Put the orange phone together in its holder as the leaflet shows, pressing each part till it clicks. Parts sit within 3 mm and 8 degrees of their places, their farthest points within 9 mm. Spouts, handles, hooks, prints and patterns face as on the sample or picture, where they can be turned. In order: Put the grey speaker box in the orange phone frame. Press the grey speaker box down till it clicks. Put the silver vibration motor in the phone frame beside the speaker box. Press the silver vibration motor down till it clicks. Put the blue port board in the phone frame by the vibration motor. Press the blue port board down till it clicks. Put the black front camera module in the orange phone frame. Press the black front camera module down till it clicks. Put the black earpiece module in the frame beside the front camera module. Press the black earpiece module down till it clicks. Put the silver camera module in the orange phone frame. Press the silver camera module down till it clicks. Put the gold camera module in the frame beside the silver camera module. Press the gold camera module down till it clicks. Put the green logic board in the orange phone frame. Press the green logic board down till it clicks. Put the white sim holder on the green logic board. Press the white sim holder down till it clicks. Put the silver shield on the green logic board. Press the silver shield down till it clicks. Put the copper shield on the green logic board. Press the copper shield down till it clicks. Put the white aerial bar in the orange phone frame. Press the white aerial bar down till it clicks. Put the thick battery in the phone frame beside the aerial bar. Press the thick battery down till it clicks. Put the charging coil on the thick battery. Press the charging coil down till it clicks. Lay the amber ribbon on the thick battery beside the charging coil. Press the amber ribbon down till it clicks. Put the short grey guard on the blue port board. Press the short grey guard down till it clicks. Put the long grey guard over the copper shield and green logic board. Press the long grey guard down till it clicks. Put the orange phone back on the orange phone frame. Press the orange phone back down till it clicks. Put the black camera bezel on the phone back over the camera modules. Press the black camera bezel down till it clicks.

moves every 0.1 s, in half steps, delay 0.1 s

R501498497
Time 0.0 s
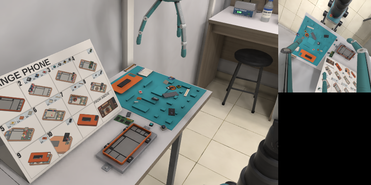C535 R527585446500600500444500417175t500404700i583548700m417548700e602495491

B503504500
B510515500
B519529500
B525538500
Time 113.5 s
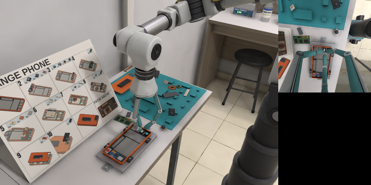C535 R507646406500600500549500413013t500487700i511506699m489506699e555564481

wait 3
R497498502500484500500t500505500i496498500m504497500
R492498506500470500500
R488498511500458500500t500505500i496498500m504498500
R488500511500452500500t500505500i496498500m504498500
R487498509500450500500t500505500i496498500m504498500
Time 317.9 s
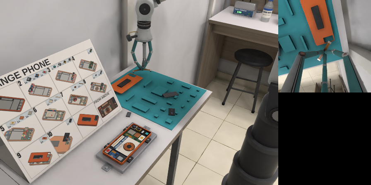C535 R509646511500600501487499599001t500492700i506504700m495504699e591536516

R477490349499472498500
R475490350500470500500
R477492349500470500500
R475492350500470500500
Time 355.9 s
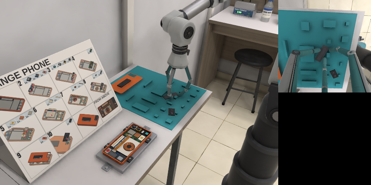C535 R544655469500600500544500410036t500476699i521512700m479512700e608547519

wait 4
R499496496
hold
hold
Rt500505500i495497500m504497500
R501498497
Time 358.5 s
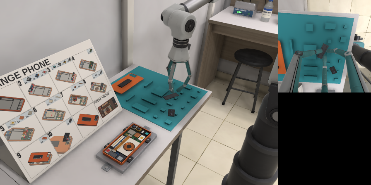C535 R544648468500600500544500410018t500484700i513508700m487507700e608544520

R501498497t500499500i501501500m499501500
R501504497500498500500t500494500i506503500m494504500
R501510494500496500500t500493500i507504500m493504500
R501516494500492500500
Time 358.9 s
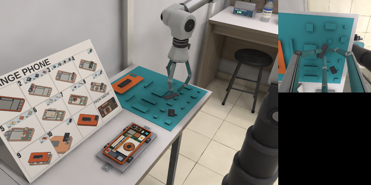C535 R543648468500600500544500410023t500482700i515509700m485509700e608544520

R501516494500492500500
R501516494500492500500
R501512494
R501514497501496502500
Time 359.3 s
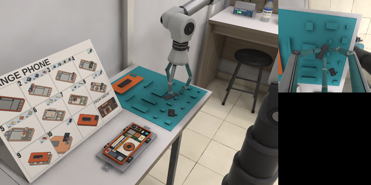C535 R544651468500600500548500412035t500477699i520512700m479512700e607545520

R501516497
R501516497
R501512497500500500500
hold
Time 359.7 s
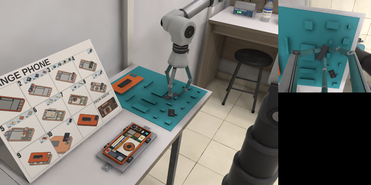C535 R544653468500600500549500413035t500477699i521512700m479512700e607547519

R501502497
R501500497
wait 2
Rt500504500i495497500m504497500
Rt500505500m505497500
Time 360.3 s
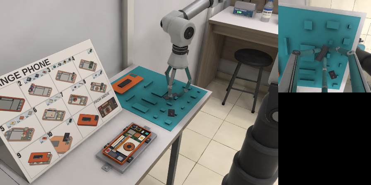C535 R544655468500600500549500413035t500477699i521512700m479512700e607547519

Rt500505500i495497500m505497500
Ri496498499m504498499
Rt500505498i493495497m507496497
Rt500505498i493495497m507495497
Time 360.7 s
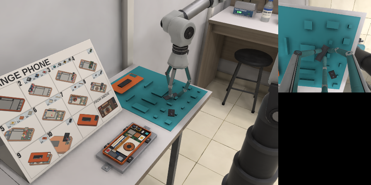C535 R544654468500600500549500413024t500482699i516510700m484510700e607547519

hold
Rm503496499
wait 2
R501496497
R501492497
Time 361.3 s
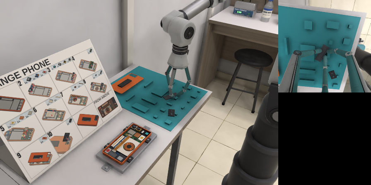C535 R544654468500600500549500413020t500481699i512509698m488509698e607547519

R501484497
R501476497
R501470497
R501466497
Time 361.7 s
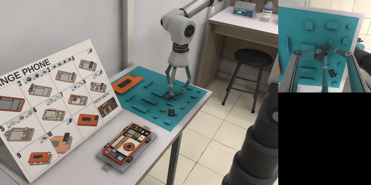C535 R544652468500600500549500413020t500481699i512509698m488509698e607546519

R501468497
R501474497
R501482497
hold
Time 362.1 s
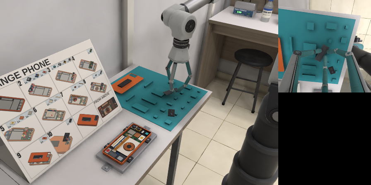C535 R544648468500600500549500413020t500481699i512509698m488509698e608544520

hold
hold
hold
R488492479500506500500
R475486456500514500500e460500491
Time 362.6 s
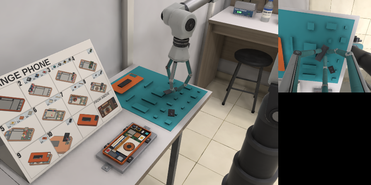C535 R544647468500600500549500413020t500481699i512509698m488509698e608544520

R455482424500530500500e426508480
R438482399500546500500e401518468
R430486383500556500500e385528455
R427490375500562500500e378532443
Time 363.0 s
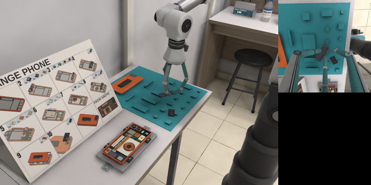C535 R536645456500600500533500406020t500481699i512509698m488509698e598545517

R426492374500564500500
R425494372500566500500
R425498372501566502500
R425500372501566502500
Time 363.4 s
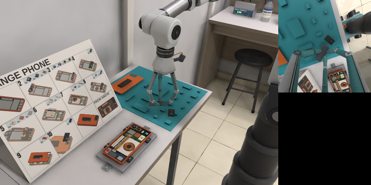C535 R524644436500600500498500400020t500481699i512509698m488509698e578551507

R425502372499566503500
R427502376498564501500e412532403
R435504387498556501500e425528408
R442506401499548503500e458572410
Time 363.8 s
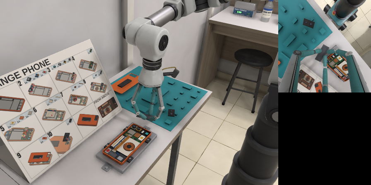C535 R511644416500600500462500407020t500481699i512509698m488509698e561557492

R454508418499538503500e491618409
R465510434500530500500e510626416
R476510454500520500500e511596432
R485508471e508554458
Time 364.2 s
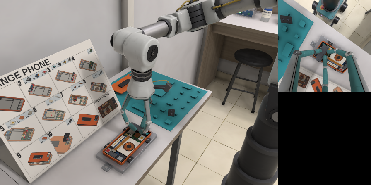C535 R504646403500600500444500417020t500481699i512509698m488509698e556572477

R493504486
R498500497501502502500
R501498497
hold
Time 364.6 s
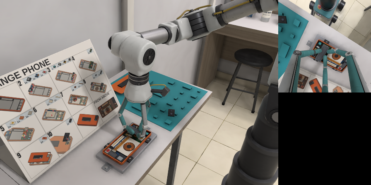C535 R502647401500600500441500419020t500481699i512509698m488509698e557578471

hold
R501506497
R501514497
R501516497
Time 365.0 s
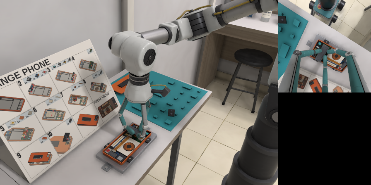C535 R502647401500600500441500419020t500481699i512509698m488509698e557578471

R501514497
hold
hold
hold
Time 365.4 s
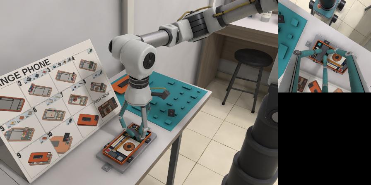C535 R502650401500600500441500419019t500481699i511509698m489509698e557579471

hold
hold
R499500498
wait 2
Rt500505499i498496499
Rt500502500i502498500m498498500
Rt500498500i507501501m493501501
Rt500496500i509503501m491503501
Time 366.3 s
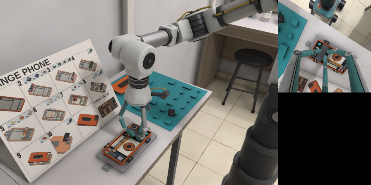C535 R502650401500600500441500419019t500481699i511509698m489509698e557579471

Rt500495500i509503501m491503501
R501500497i504502501
hold
R501494497m497501501
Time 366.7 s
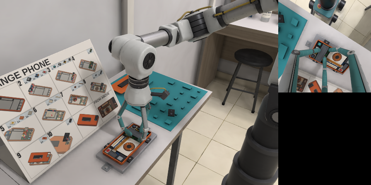C535 R502650401500600500441500419034t500476699i521512700m481511699e557579471

R501490497t500501500
R501488497m497502501
R501490497m501500500
hold
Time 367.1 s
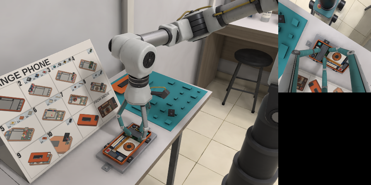C535 R502649401500600500441500419035t500477699i521512700m478512700e557579471

hold
hold
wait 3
R500498500500494500500t500505501i494497500m505497500
R499498503500488500500t500510501i490494500m510494500
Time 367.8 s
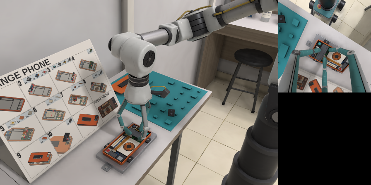C535 R502648401500600500441500419034t500477699i521512700m479512700e557579471

R499498506500484500500t500512500i489494500m511494500
R499498506500482500500t500510497i488493496m512493496
R501498504500482500500t500503500i498499500m501499500
R501498504500482500500i500500501m500500501
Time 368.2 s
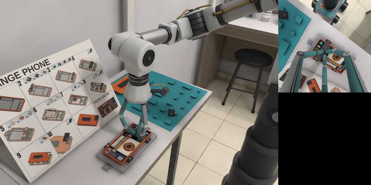C535 R502648402500600500448500415004t500491698i507504698m493504698e557578472

R499498503500482500500t500499501i503502502
R498498504500482500500
R498498504502480499500
R499498506502482499500
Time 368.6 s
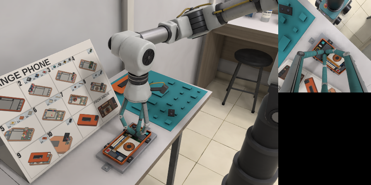C535 R502648403500600500457500410008t500490699i509505700m491505700e557577473

R499502503
R500508500500494500500
R502518499
R502528499
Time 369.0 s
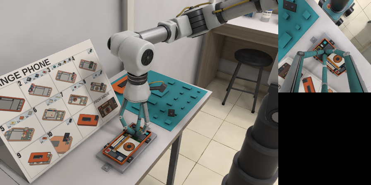C535 R502649404500600500463500407008t500490699i509505700m491505700e557576473

R502534499
R500542500
R500544500i499500500m501500500
R500544500502500499500t500505499i492496498m508496498
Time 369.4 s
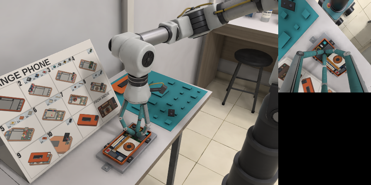C535 R502650403500600500463499407008t500489699i509505699m491504699e557577473

Rt500513496i483491494m517491494
Rt500523491i471484486m529484486
Rt500529487i466480480m534480480
Rt500526489i468482482m532482482
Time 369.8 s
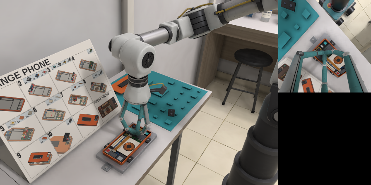C535 R502650404500600500464500407000t500494695i504501695m497501695e557577473

R501522497t500528488i466482480m534481480
R501496497t500530487i463480478m537480478
R501472497
R501448497t500529487
R502440496t500492504i505504504m494503504
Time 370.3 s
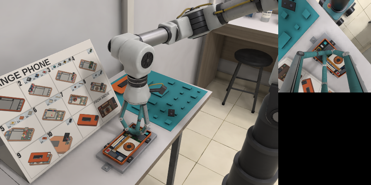C535 R501650404500600500464500407000t500495695i504501696m497502696e557577473

Rt500498502i497499500m503498500
R503480498t500510496i483491492m517490492
R502492499t500499501i500501500m500501500
Rt500497502i504503502m495503502
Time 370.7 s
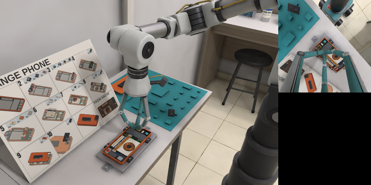C535 R502643404500600500464500407000t500493697i505502697m496502698e556574474

hold
Rm497502501
hold
hold
hold
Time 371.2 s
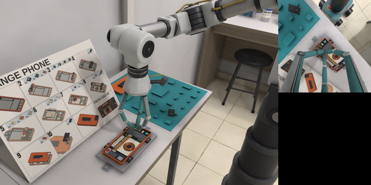C535 R502642404500600500463500407007t500490699i509504699m491505699e556574474

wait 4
R505496514500486500500t500494500i505504500m495503500
R509494530498468501500t500488500i510506500m490506500
R508494555499444503500t500488500i511506500m489506500
R505494571499424503500m493504500
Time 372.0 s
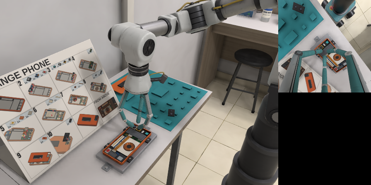C535 R502642407500600500473500404023t500481699i515509699m485509699e556573476

R500494582499412503500
R495494585498406501500
R494496587498404501500
R491498586499402503500
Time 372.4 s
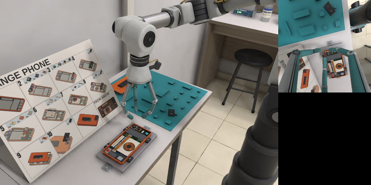C535 R502641418499600499514499401034t500477699i520511699m480511699e561568486

R491498586501402504500
R488498586501402504500
R488498588501402504500
R488498588501402504500
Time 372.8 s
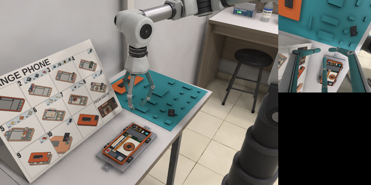C535 R500641434498600497569500427034t500477699i520511699m480511699e567563495

R486498589501402504500
R485498588502404506500
R484500591502404506500
R484500591502402506500
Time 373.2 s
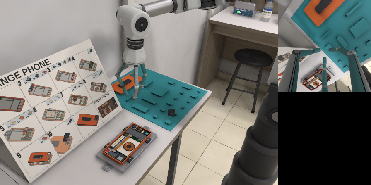C535 R498641449497600496596502473034t500477699i520511699m480511699e572558501

R481500593502402506500
R479500594502402506500
R478502595503402508500
R477502601503404508500
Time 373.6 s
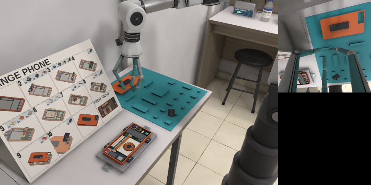C535 R495642462496600495598505520034t500477699i520511699m480511699e577555505

R474502600503408508500
R471502600503416508500
R472502582503436505500
R477502562502458503500
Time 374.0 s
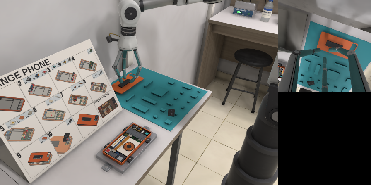C535 R490643481495600494571508570034t500477699i520511699m480511699e579553507

R485502535502478503500
hold
hold
hold
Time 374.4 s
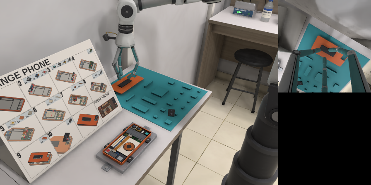C535 R488643487495600494561508579034t500477699i520511699m480511699e578553507

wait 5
R501496497
hold
hold
R499514496
R499532496
R498540494
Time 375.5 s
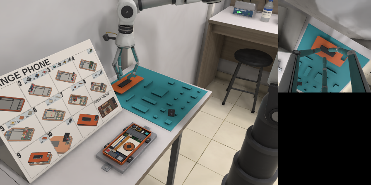C535 R488644487494600494561508579034t500477699i520511699m480511699e578553507

R499534496
R499522496
R501514497
hold
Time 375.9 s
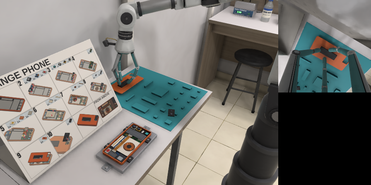C535 R487650487495600494561508579034t500477699i520511699m480511699e577556505

hold
hold
R501498497
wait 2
Rt500503500i496498501m504498501
hold
